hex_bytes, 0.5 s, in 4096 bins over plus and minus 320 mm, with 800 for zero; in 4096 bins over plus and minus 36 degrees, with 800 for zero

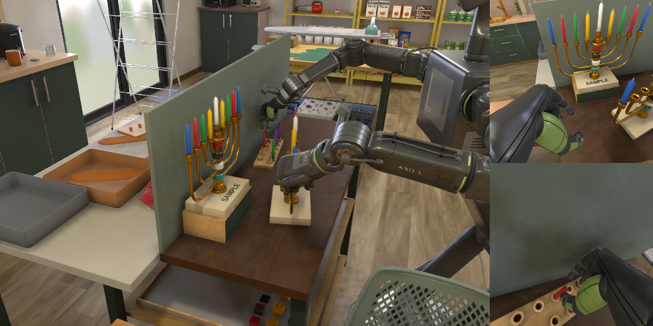R 79 610 1532, -18 98 -9, -44 0 90, 13, tips 15 27 124, 15 67 125, 6 44 74, -10 40 66, -22 39 59. L 120 470 833, 12 86 49, 97 0 -23, 20, tips 15 -23 124, 15 -71 126, 7 -43 74, -10 -40 66, -22 -39 60. Base. Camera 1542, 0 45 89, 100 0 0

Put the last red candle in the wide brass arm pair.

7F17FF82C800800800EE480181E8008017E2800800800800800800800800800800800800800800800800CC8800800800800800800800800800800800800800800800800800800
